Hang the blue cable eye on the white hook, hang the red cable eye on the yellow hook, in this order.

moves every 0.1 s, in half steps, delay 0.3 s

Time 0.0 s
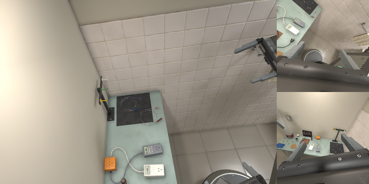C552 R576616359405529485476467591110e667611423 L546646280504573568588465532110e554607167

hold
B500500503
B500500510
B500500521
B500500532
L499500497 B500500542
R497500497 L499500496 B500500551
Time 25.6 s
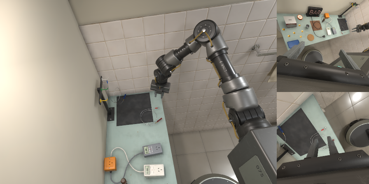C552 R506732416489599501595511469028e561621417 L539646209458573554544465583110e620606130

R504520495476552513500
R499520497478552514500
R492516499480554516500
R487514500481554519500
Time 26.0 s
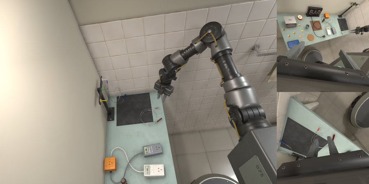C552 R509737414482598490579508440028e570628422 L539646209458573554544465583110e620606130

R485514501484552522500
R484514505486552523500
R481512506488552523500
R480512508488550523500
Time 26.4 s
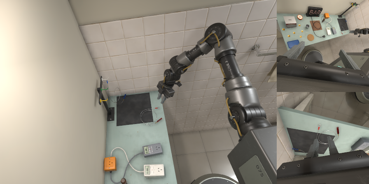C552 R508740414467593485551504414028e577632424 L539646209458573553544465583110e620606130

R480520508493540519500
R481526506497526514500
R487522502498512506500
R495510502499504502500
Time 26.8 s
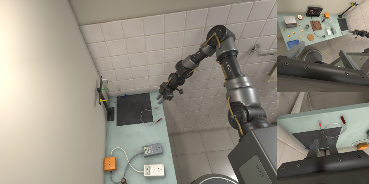C552 R504743415449585492517501402028e581636426 L539646209458573553544465583110e620606130

R500500500
hold
hold
R500500500
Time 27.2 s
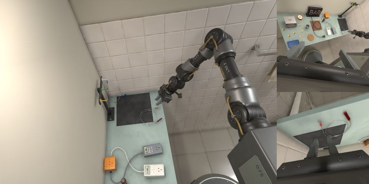C552 R502747416443582497505500400028e580640427 L539646209458573553544465583110e620606130

R498504499
R496516501500498500500
R494530500500496500500
R490546499500494500500
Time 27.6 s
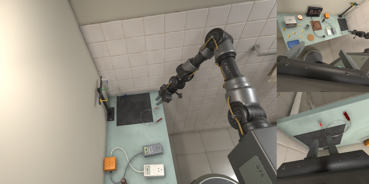C552 R502747416443582497505500400028e580640427 L539646209458573553544465583110e620606130

R489556496499492502500
R488554498
R492546499500496500500
R496534499
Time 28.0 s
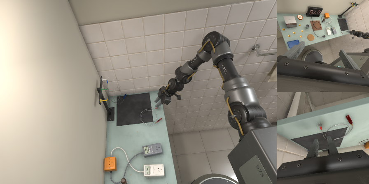C552 R501752416443582496507500400028e578645428 L539646209458573553544465583110e620606130

R499524497
R498516499
R498512499
hold
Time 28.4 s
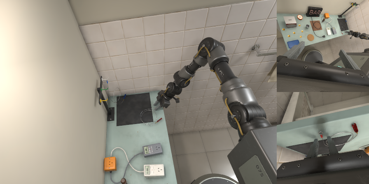C552 R499762415443582493511500401028e575653428 L539646209458573553544465583110e620606130

hold
R499506502
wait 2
R499504502500500500472
hold
R497502501
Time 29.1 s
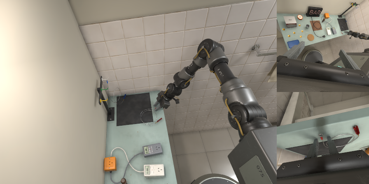C552 R498764415443582494511500401028e574655428 L539646209458573554544465583110e620606130

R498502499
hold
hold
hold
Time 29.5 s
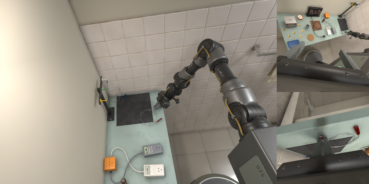C552 R499764416443582494511500401006e574655428 L539646209458573553544465583110e620606130

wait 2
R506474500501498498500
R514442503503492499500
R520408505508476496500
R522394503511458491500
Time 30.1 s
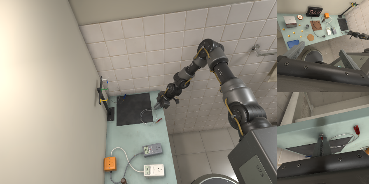C552 R499764415443582494511500401005e574655428 L539646209458573553544465583110e620606130

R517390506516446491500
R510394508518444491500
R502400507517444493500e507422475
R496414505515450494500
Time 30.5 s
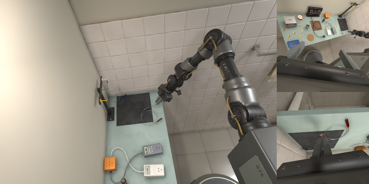C552 R502746416448584488530505405006e579641427 L539646209458573553544465583110e620606130

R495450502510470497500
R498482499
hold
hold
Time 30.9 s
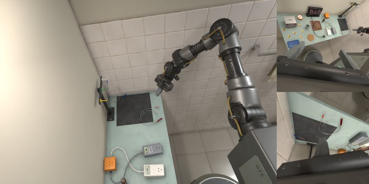C552 R503727418457588481562514422000e581626422 L539646209458573553544465583110e620606130

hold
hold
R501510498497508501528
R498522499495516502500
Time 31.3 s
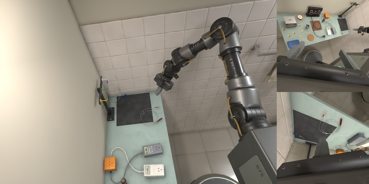C552 R503727418457588481563514423000e581624422 L539646209458573553544465583110e620606130

R498534499490526503500
R497540501490532505500
R498544499488534504500
R498546499488534504500
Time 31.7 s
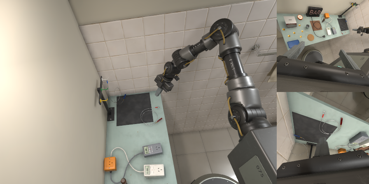C552 R502729417455587482557513419005e581626422 L539646209458573553544465583110e620606130

R500546500490534505500
R498548499490534505500
R498556499490534505500
R496564501490532505500
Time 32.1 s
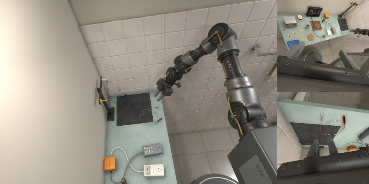C552 R502738417449585486536507407028e582633425 L539646209458573553544465583110e620606130

R491570501492520504500
R488568498497510501500
R490558499
R494544500
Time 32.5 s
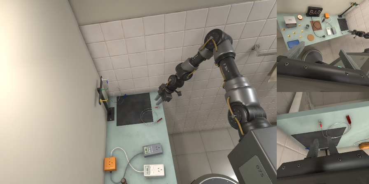C552 R501750417444582492515501401028e580641427 L539646209458573553544465583110e620606130

R496530499
R498522499
R500516500
R500512500
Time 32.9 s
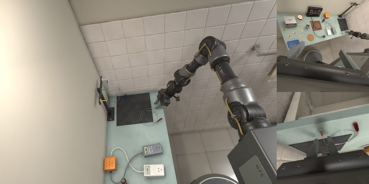C552 R499761417443582493512500401028e576652428 L539646209458573553544465583110e620606130

R498506499
hold
hold
hold
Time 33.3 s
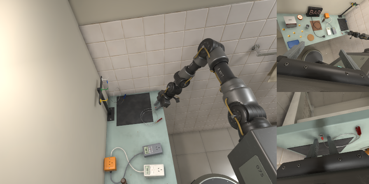C552 R499764417443582493512500401028e574655428 L539646209458573553544465583110e620606130

R498504499500500500472
R498502499
hold
R499502502500500500500
hold
R499502502
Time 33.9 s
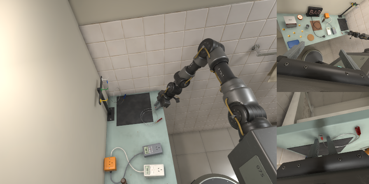C552 R499764417443582493512500401024e574655428 L539646209458573553544465583110e620606130

hold
hold
R506474502501498498500
R513442505503492499500
R519408507508476496500
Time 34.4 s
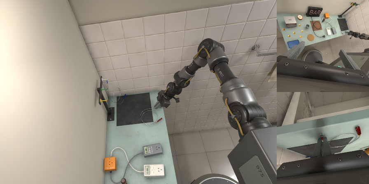C552 R499764417443582493512500401005e574655428 L539646209458573553544465583110e620606130

R521394505511458493500
R516388508516448491500
R509394510516444491500
R499400508517444493500
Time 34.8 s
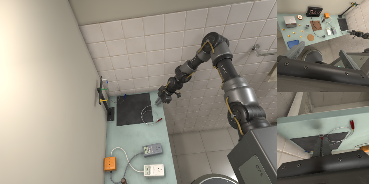C552 R502751418445583490523503403005e578646428 L539646209458573553544465583110e620606130

R491404507516444495500
R484410503518444498500
R476414496517444500500
R467420491518446502500e467446472
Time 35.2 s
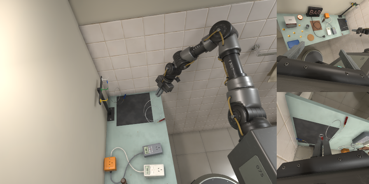C552 R503733420454587482553511416005e582629424 L539646209458573553544465583110e620606130

R458424486518446504500
R452430479517446506500
R444434472517446506500
R438440464516446508500
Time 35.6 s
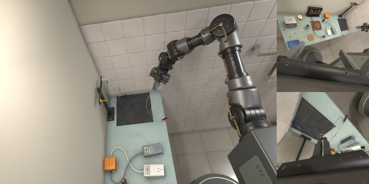C552 R498714419463590477583521448005e578619419 L539646209458573553544465583110e620606130

R434444458516446510500
R427450454514446513500
R425456449512446515500
R422462445512446515500
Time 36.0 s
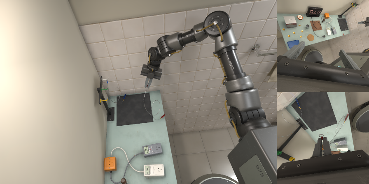C552 R487701413469592475595529485005e568610412 L539646209458573553544465583110e620606130

R422466443511446517500
R423472442509446516500
R425476442507446517500
R425482447504446518500
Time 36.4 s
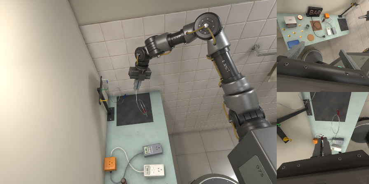C552 R474693404470591472591536519005e556605405 L539646209458573553544465583110e620606130

R431490455504450518500
R438498466501462515500
R447502475501476509500
R467502486501488504500
